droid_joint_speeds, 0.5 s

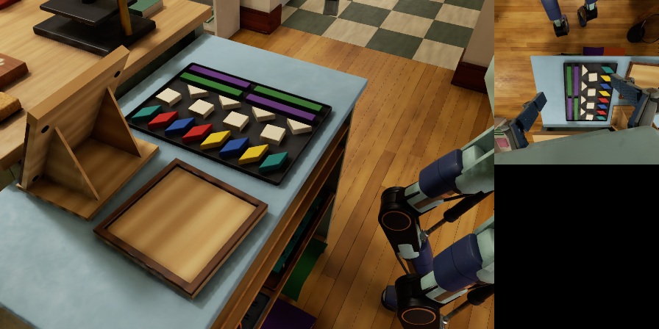R joints 22 7 14 111 -2 61 -6, 427 -58 315, 0 0 -100, 0 100 0, 138. Torso joints 405. Base. Camera 390 801 689, 17 -70 -70, -97 -24 0

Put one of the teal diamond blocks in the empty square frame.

[0.00, 0.00, 0.00, 0.00, 0.00, 0.00, 0.00, 0.00, 0.000, 0.137, 0.119, 0.004]
